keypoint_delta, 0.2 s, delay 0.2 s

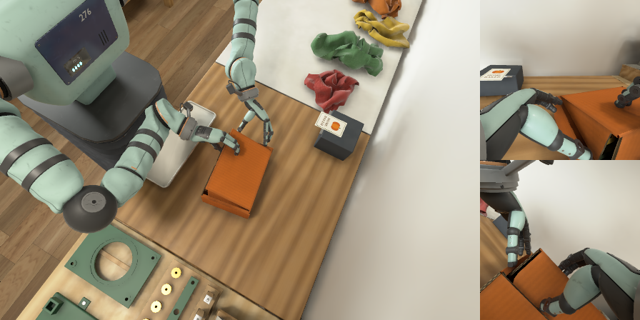R 5 678 314, 54 82 -20, 77 -58 -28, 47, tips 12 9 105, 18 68 105, 3 69 105. L 78 708 371, -27 66 -70, -94 -3 33, 79, tips 20 7 105, 22 -86 105, 3 -83 105. Base. Camera 780, 5 92 38, 100 -6 0

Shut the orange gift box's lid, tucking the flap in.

R503502498512491495487509504t500507499i500496500m500498500 L502501499507500497493500502t493495501i495504501m500500500 B500500500
